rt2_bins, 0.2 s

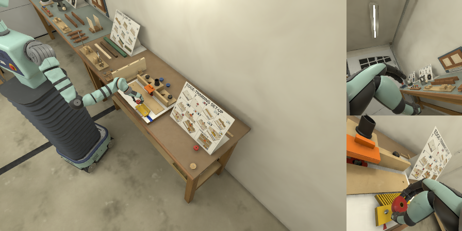R 246 -630 103, -1 0 -100, 30 -95 0, 29, tips 13 17 104, 20 59 105, 5 59 105. L 252 618 253, 78 14 -61, -46 -54 -71, 60, tips 12 -3 104, 18 -76 105, 4 -76 105. Base. Camera -479 -1295 1182, 54 28 -80, 46 -89 0

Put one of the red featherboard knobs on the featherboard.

0 128 128 127 128 128 128 209 128 128 128 128 128 128 128 128 128 128 128 128 128 128 128 63 128 128 128 128 128 128 128 128 128 128 128 128
